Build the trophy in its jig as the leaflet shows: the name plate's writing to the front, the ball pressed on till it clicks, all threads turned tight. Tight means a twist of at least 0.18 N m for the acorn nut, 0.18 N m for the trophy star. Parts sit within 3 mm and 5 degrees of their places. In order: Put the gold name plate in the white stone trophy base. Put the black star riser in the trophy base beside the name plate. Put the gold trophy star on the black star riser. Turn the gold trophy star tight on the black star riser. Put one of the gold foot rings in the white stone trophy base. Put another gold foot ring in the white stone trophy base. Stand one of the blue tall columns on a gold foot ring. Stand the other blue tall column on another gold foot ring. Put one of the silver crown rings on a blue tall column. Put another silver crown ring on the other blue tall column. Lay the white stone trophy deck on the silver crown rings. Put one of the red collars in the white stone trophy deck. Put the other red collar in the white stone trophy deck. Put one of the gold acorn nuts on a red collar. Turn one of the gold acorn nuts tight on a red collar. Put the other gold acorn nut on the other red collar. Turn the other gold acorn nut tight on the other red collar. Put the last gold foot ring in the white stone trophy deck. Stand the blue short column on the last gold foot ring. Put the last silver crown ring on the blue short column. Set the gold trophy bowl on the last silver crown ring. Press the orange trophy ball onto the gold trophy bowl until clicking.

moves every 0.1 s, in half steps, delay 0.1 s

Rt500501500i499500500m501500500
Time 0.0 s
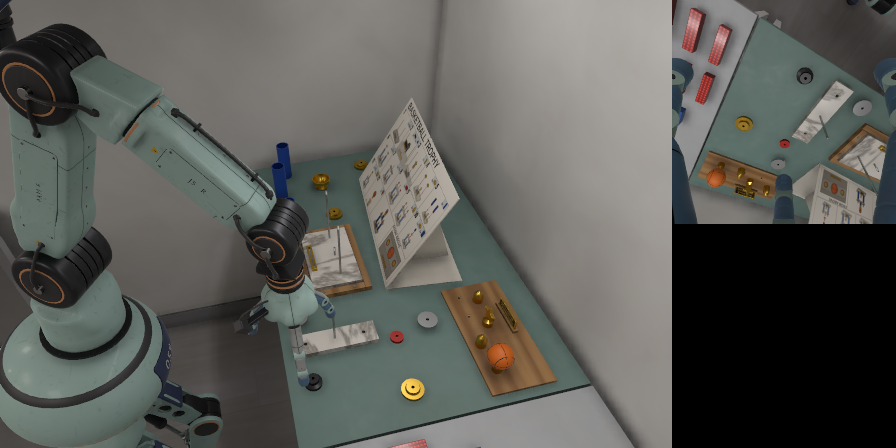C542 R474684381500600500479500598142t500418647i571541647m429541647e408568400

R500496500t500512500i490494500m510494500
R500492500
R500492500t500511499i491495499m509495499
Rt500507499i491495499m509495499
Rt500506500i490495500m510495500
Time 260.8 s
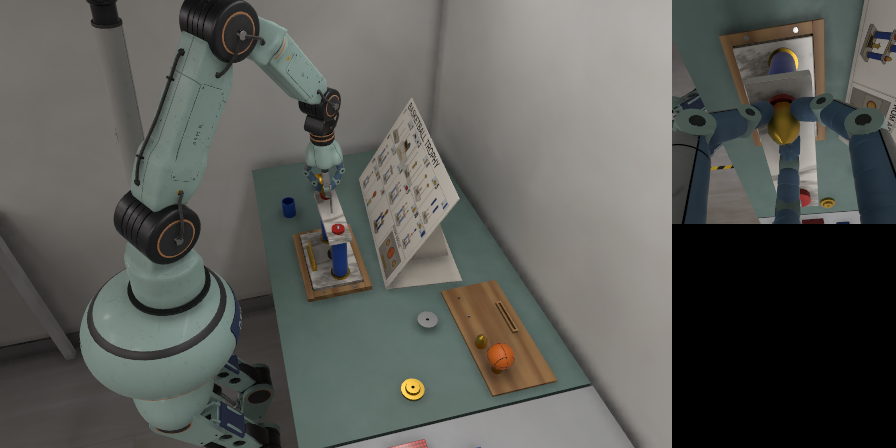C542 R485703510500600500589500454019t500482644i516505644m488513644e448578463

R500498500500522500500i471498484m517475484
R500498500500522500500
R500500500500522500500
R498500501500524500500m517476483
R500500500500492500500
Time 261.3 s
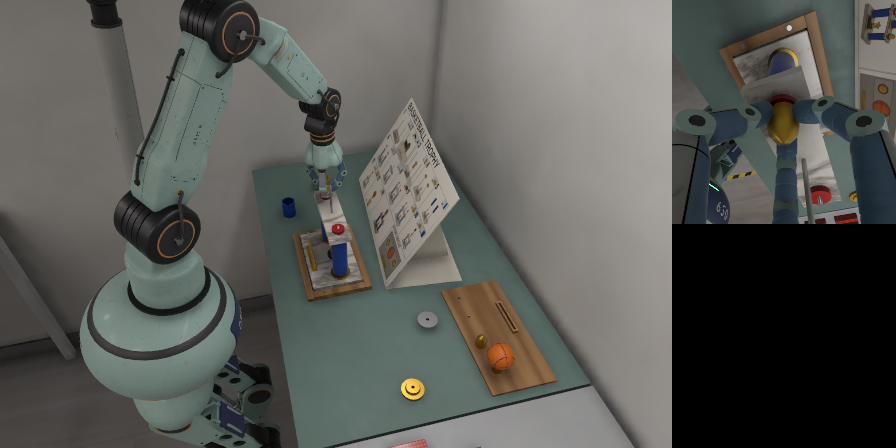C542 R485703510500600500578500437019t500482644i515507644m486511644e448578463

hold
R500500500500496500500
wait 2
Rt500510495i486495493m513489492
Rt500501500i498499500m501499500
Rt500498500i502501500m499501500
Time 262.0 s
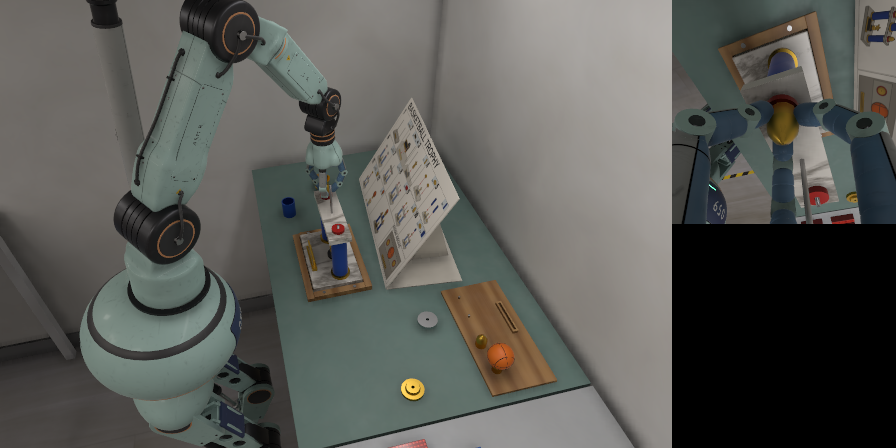C542 R485703510500600500580500441019t500482644i514510644m484508645e448578463

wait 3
Ri499500500m500499500
hold
Ri498500500
hold
hold
R500484500t500497500i502502499m497501499
R500464500t500496500
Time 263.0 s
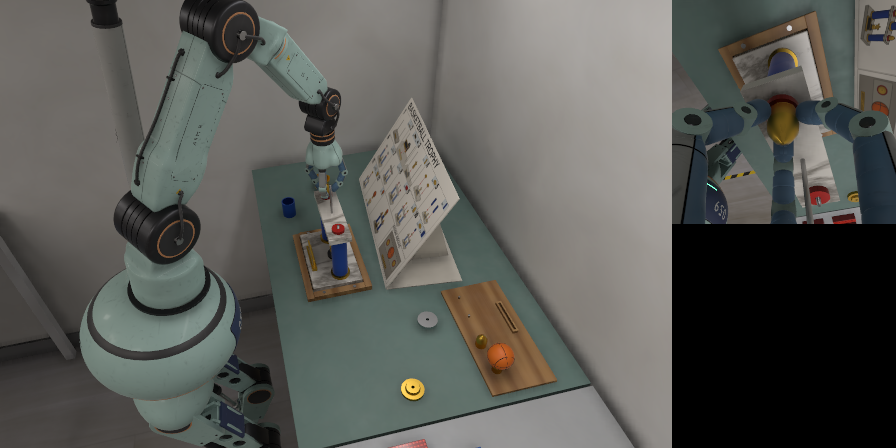C542 R485703510500600500580500440024t500479645i516511645m482510645e448578463

R500440500i503502499m497501499
R499422498t500498501i505502501m497502501
R502416496500498500500t500498501i505501502m497503502
R509420492500494500500t500497501i505501502
R525442476498490501500m498502501
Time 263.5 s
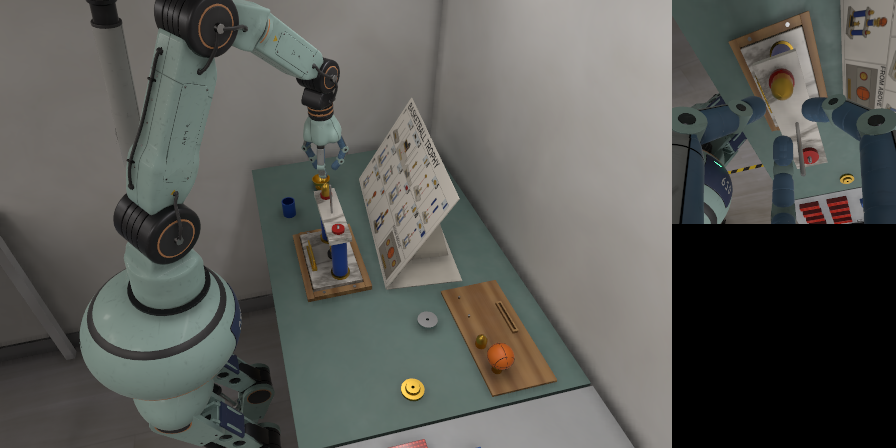C542 R485684510500600500581500441035t500475645i521513645m478512645e441572455

R542464459498486501500t500498501i502501501
R562490438498478501500
R576508424500470500500
R580524419500464500500
R579534417499458498500
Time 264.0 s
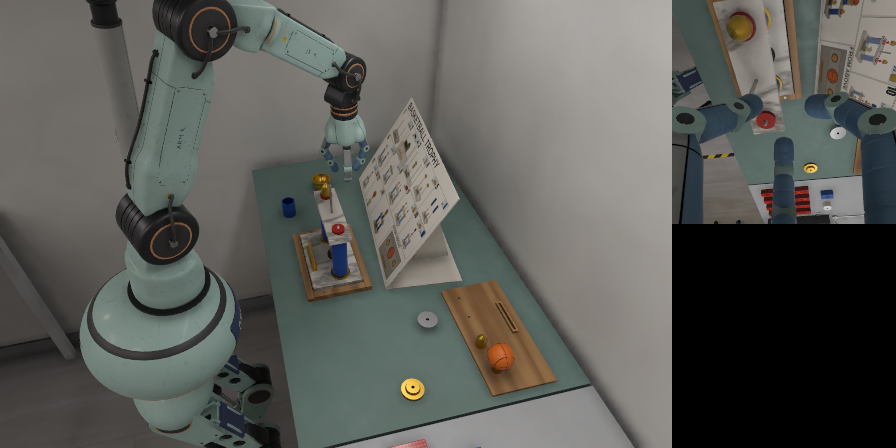C542 R500679494499600500591501459039t500472646i524514646m476514646e442570449

R579542417499454498500
R580548419499450498500
R577550421499448498500
R577552421499446498500
R577556418499444498500
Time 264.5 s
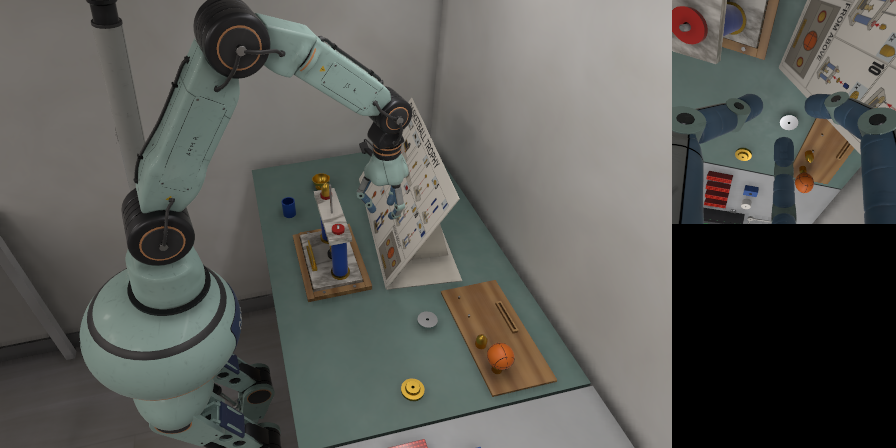C542 R522691472499600501600501504039t500472646i524514646m476514646e456576446

R578558420499442498500
R577560421499444498500
R574560423499446498500
R574560423499448498500
R575562422499450498500
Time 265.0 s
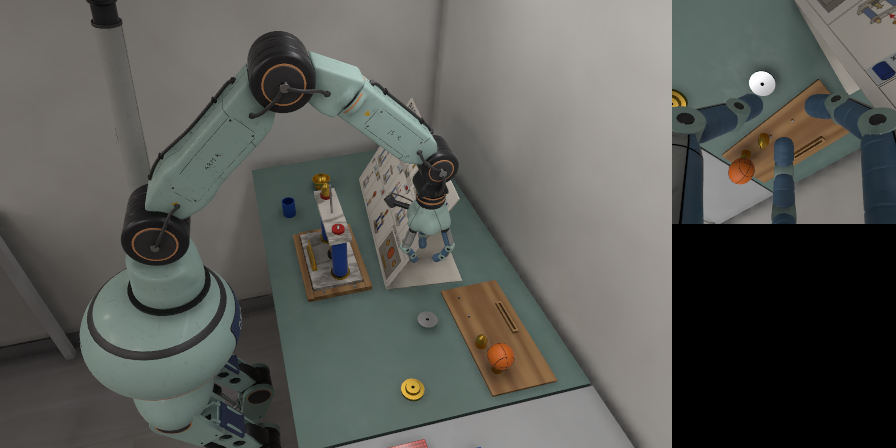C542 R543707449499600501584501555039t500472646i524514646m476514646e474589440

R575562425499454498500
R575564425499458498500
R571560430499464496500
R563556436499470496500
R552546448499478498500
